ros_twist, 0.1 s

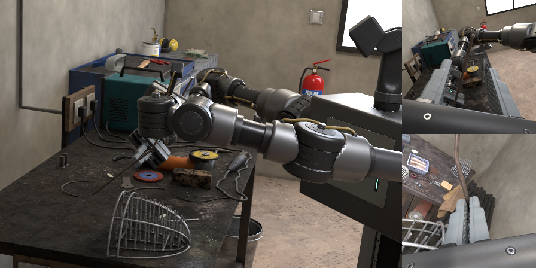R 529 -359 219, 74 65 -15, 54 -45 71, 4. L 520 -190 426, -71 -71 1, -64 63 -43, 45. Camera 1280 993 728, -55 -79 -27, -83 55 8

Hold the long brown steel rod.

right_twist: {linear: {x: 0.000, y: 0.000, z: 0.000}, angular: {x: 0.00, y: 0.00, z: 0.00}}
right_gripper: {position: 0.000}
left_twist: {linear: {x: 0.000, y: 0.000, z: 0.000}, angular: {x: 0.00, y: 0.00, z: 0.00}}
left_gripper: {position: 0.045}
